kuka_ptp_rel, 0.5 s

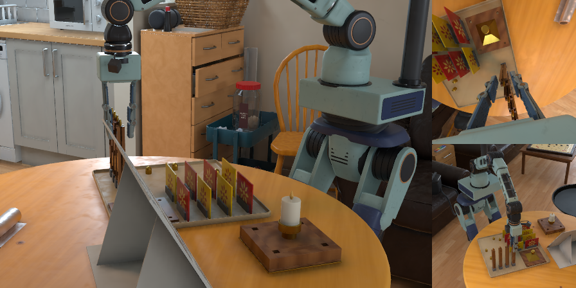R joints 14 54 -7 64 6 63 -89, 637 -198 169, 0 0 -100, 93 -38 0, 36. Torso joints 382. Base. Camera 1332 952 535, -63 -72 -29, -76 65 2

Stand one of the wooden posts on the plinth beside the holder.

PTP_REL {A1 0.03, A2 0.23, A3 0.01, A4 -0.24, A5 0.00, A6 0.08, A7 0.01}
GRIP(1.0)
